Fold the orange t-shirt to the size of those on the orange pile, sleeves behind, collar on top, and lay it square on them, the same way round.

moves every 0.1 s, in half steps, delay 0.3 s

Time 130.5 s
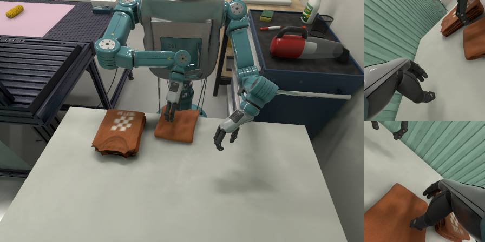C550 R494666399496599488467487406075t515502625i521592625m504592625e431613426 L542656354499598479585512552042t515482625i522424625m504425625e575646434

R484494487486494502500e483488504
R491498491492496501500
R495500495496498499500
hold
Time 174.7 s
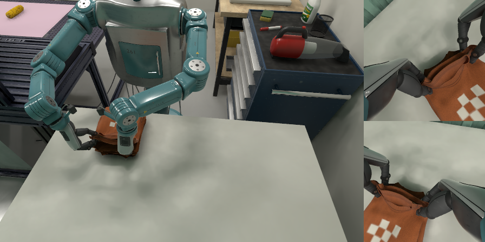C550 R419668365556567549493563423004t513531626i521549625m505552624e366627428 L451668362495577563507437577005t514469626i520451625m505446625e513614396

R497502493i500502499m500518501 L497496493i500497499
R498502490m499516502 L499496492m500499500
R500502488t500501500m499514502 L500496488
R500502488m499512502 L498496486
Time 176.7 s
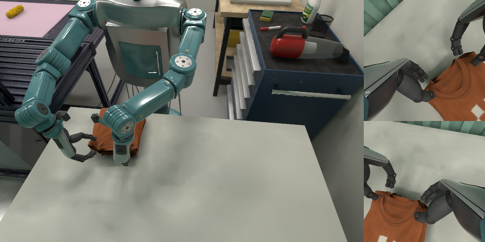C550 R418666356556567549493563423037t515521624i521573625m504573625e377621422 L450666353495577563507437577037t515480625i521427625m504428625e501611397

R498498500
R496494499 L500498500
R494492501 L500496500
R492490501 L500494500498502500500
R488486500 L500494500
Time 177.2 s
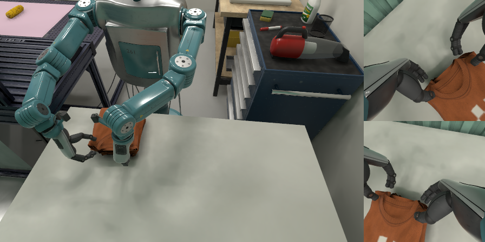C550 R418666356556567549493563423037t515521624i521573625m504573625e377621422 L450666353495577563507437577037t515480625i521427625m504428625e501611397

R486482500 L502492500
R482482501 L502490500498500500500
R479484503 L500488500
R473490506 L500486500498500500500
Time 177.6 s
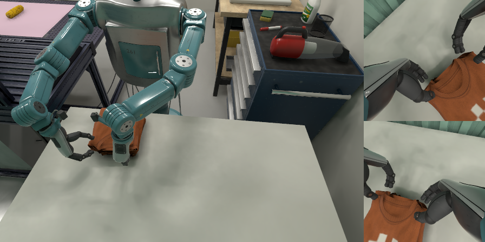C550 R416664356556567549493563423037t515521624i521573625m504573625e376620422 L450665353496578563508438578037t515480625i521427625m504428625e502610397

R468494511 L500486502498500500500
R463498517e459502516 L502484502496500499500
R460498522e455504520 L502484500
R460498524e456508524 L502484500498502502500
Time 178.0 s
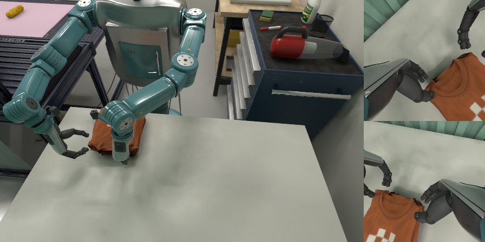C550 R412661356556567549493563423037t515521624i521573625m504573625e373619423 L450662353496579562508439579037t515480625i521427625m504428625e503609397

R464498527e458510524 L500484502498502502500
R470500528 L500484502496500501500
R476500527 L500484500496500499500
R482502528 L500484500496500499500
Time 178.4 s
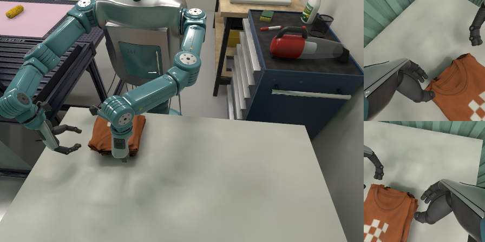C550 R405660360556567549493563423037t515521624i521573625m504573625e364620427 L451659353496580560508440580037t515480625i521427625m504428625e505608396

R487506532 L500484502496500499500
R490512537 L501486504496500501500
R492514539 L501486504496500501500
R496516542 L501486504496500501500
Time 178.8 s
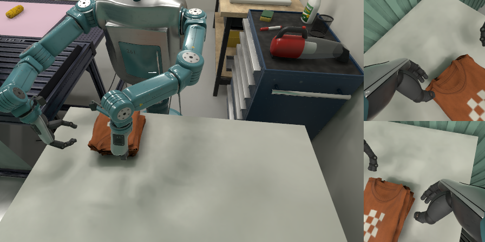C550 R399660366556567549492563423037t515521624i521573625m504573625e356622432 L451656353496582557508443582037t515480625i521427625m504428625e507606396

R498516544 L501484504496500501500
R499516544 L501484506496500501500
R504516543 L501484506494500499500e514486500
R506516541 L501486506494500499500
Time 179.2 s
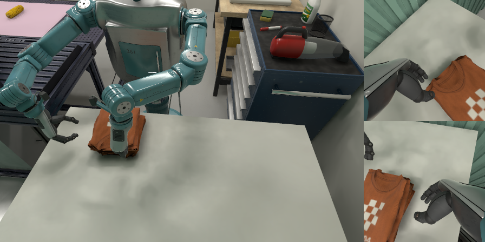C550 R397663373556567549492563423037t515521624i521573625m504573625e349626439 L451653354496583555509445583037t515480625i521427625m504428625e510605396

R508516540 L501486506496500501500
R510514540 L501488508496500501500
R510514540 L501486508
R510514540 L503484509496500499500
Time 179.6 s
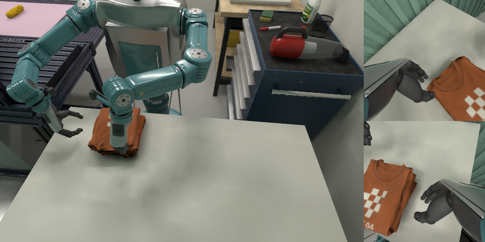C550 R398666384556567549492563423037t515521624i521573625m504573625e343629446 L451649355496586551509449586037t515480625i521427625m504428625e513603396

R511514538 L501484508494502501500
R511512536e482500524 L501486508494500501500
R511508534 L503488509496500499500
R510506530 L503490509496500499500
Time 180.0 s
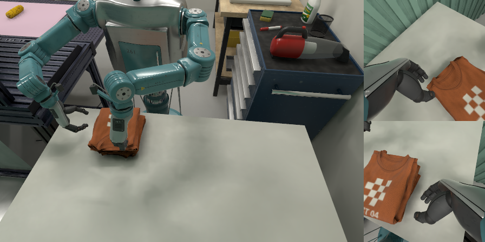C550 R400669392556567549493563423037t515521624i521573625m504573625e340631451 L451647356495587549509452587037t515480625i521427625m504428625e516602396

R510506526 L501490508
R513504520 L501492506498500502500
R516502516 L499492504
R514502512 L499494504498500500500
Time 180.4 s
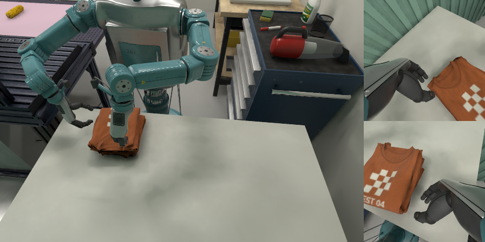C550 R402671399556567549493563423037t515521624i521573625m504573625e337632456 L452644358495589545509455589037t515480625i521427625m504428625e519601396

R513500508 L499496504
R509500505 L502498502498500500500
R508500503 L502498502
hold
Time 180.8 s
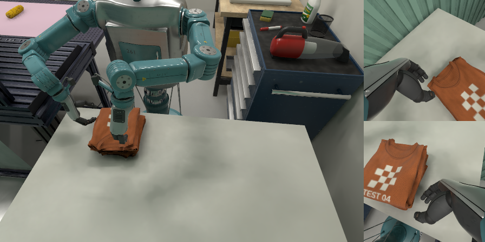C550 R405672403556567549492563423037t515521624i521573625m504573625e336632457 L452642359495590544510457590037t515480625i521427625m504428625e520600396

R502500500
hold
hold
hold
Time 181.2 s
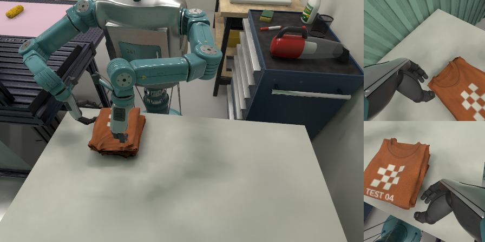C550 R406672404556567549493563423037t515521624i521573625m504573625e337633457 L452642360495590543510458590037t515480625i521427625m504428625e521600396

R502498502
R504498503
R505498505
R507500505
R507500507
R509500507
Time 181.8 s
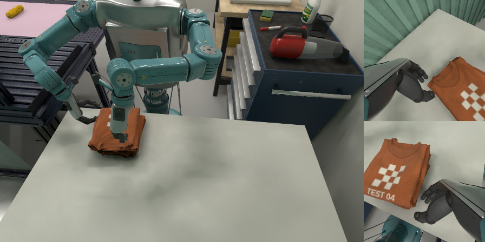C550 R407672404556567549493563423037t515521624i521573625m504573625e337633457 L452642360495590543510458590037t515480625i521427625m504428625e521600396

R509500507
R511500508i500500501
R511500508
R511500508
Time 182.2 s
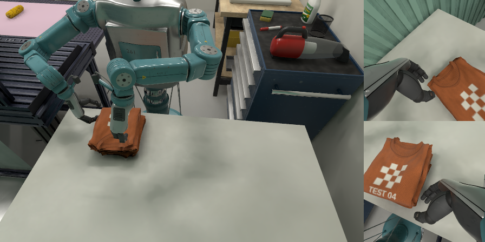C550 R409672405556567549493563423037t515521624i521573625m504573625e337633457 L452642360495590543510458590037t515480625i521427625m504428625e521600396

R509500505
R509500505
R509500507
R509500507i500500499
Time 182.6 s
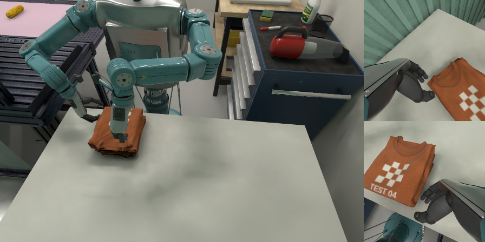C550 R411672407556567549493563423037t515521624i521573626m504573625e337633457 L452642360495590543510458590037t515480625i521427625m504428625e521600396

R509500507
R507500505
R506500503
R504500503
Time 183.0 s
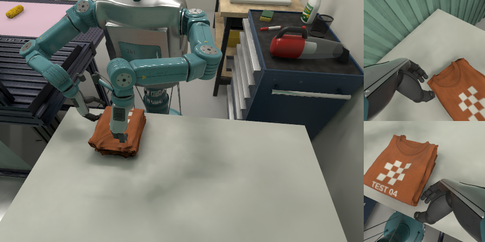C550 R413672408556567549493563423037t515521624i521572625m504573625e337634457 L452642360495590543510458590037t515480625i521427625m504428625e521600396

hold
Ri500500501
hold
hold
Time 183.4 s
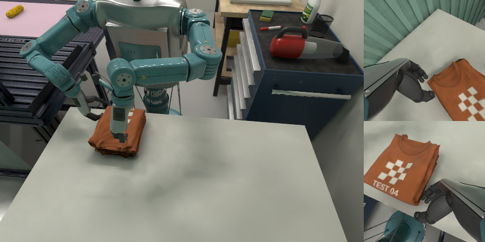C550 R414672409556567549493563423037t515521624i521573625m504573625e337634457 L452642360495590543510458590037t515480625i521427625m504428625e521600396

hold
R496500499t500494500i500506500m500505500 L502498500t500505500i500495500m500495500
R492498501t500489500i500514499m500511500 L502494502t500510500i500489500m500489500
R486496502t500484500i500517499m500516500 L503490507498500502500t500515500i500485500m500484500
R481494503t500482501i500517500m500517500 L507488509t500517500i500483500m500483500
R477492503t500481500i500516500m500517500 L510484512498500502500t500518499i500484500m500482500
R475490502t500484499i500515499m500517500 L512482514498500502500t500518498i500486500m500483500
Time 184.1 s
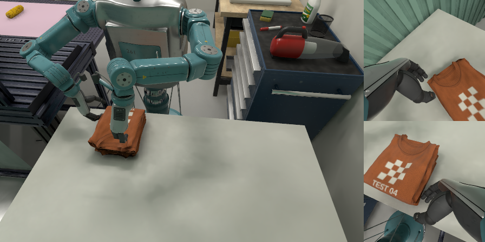C550 R413672409556567549493563423042t515518624i521576626m504576625e337634457 L452642360495590543510458590042t515482625i521425625m504425625e521600396

R476482500496498501500t500489498 L513478518496498501500t500513498m500488499
R476474498493498503500i500505499 L515474518496498501500i500493499
R478464497493498505500 L517474521495500503500m500497500e529484506
R479460495493498505500 L519474521495500503500
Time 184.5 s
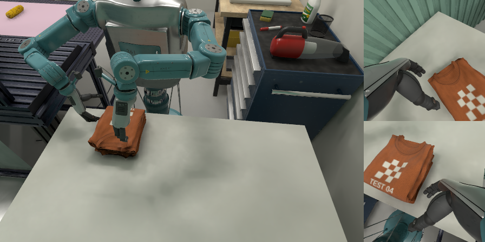C550 R408670410556567549493563423092t515493624i521601625m504600626e335632460 L454638362493591541510460591090t515505624i521401626m504400626e524599396

R481456495493498505500 L519476523
R485452494491498505500 L519476523496500501500
R487454492491496505500 L521478523495500503500
R489454492491496505500 L521480521495498503500
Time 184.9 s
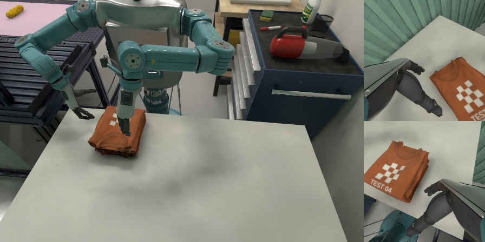C550 R404664409554570547492560420096t515488623i521605624m504606626e332628461 L457634366492592538510463592096t515512623i521396625m504394625e531596398

R489456492491498507500 L521482521
R489456492491498507500 L521480523498500502500
R491456493491496509500 L523482524498500502500
R491456493491496509500 L525482524496500501500
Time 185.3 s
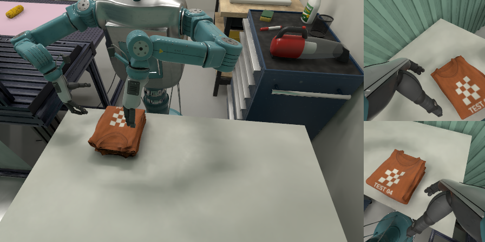C550 R401654407550575543492553416096t515488623i521605624m504606626e331624461 L461629371489593534510467594096t515512623i521396625m504393625e537595399

R491456491491496509500 L525482524
R493456491491496507500 L525482524498500502500
R493456491491496507500 L525486524498500502500
R495456493491496507500 L527486522496500501500
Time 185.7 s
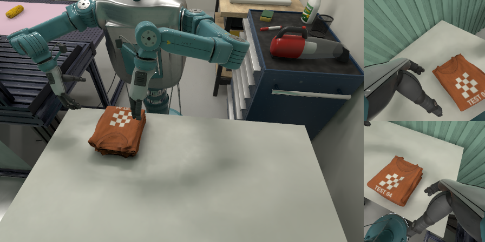C550 R398645406544581538491547412096t515488623i521605624m504606626e331620459 L466625376488594532510469595096t515512623i521396625m504393625e543594402

R497460493491498507500 L523488522
R497466493491498507500 L519490519498500502500
R497474493493498505500e501480494 L516494515
R499480496495498503500 L514494512
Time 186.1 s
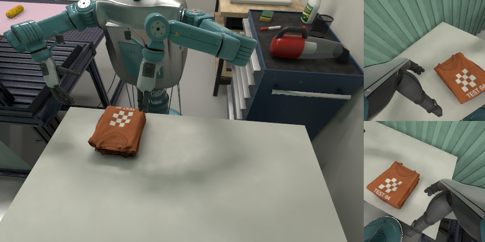C550 R396636404539586534491540409096t515488623i521605624m504606626e332616456 L471621381487595529510472595096t515512623i521396625m504393625e549593404

R498486498497498504500 L511496508500500500500
R500490498 L505498505
R500494498
hold
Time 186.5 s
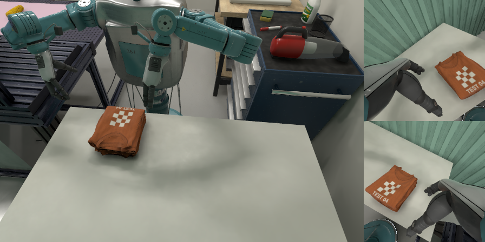C550 R396630402535589530490535407096t515488623i521605624m504606626e332612455 L475620384486595528511473596096t515512623i521396625m504393625e553593407

hold
hold
hold
hold
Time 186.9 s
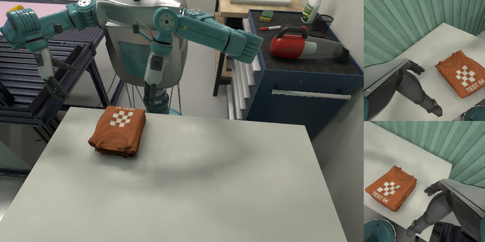C550 R396628402534589529491534407096t515488623i521605624m504606626e332611454 L476620385486595528511474596096t515512623i521396625m504393625e553593407

hold
hold
hold
hold
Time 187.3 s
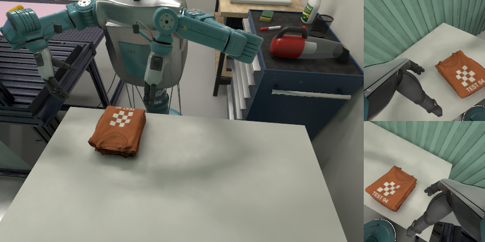C550 R396628402534589529491534407096t515488623i521605624m504606626e332611454 L476620385486595528511473596096t515512623i521396625m504393625e553593407

hold
hold
hold
hold
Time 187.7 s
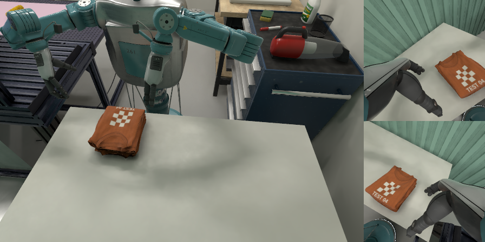C550 R396628402534589529491534407096t515488623i521605624m504606626e332611454 L476620385486595528511473596096t515512623i521396625m504393625e553593407

done
